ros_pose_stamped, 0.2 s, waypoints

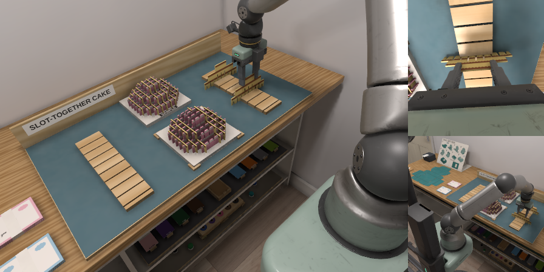R 544 -212 83, 0 0 -100, 1 -100 0, 53. Base. Camera -6 394 600, 59 -43 -69, -64 -76 -8
pose: {position: {x: 0.5439, y: -0.2124, z: 0.0833}, orientation: {x: -1.000, y: -0.005, z: 0.001, w: 0.001}}
gripper: {position: 0.0533}
base: {forward: 0.0000, left: 0.0000, turn_left: 0.000}

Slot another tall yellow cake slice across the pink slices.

pose: {position: {x: 0.5438, y: -0.2099, z: 0.1142}, orientation: {x: -1.000, y: 0.008, z: 0.000, w: 0.001}}
gripper: {position: 0.0463}
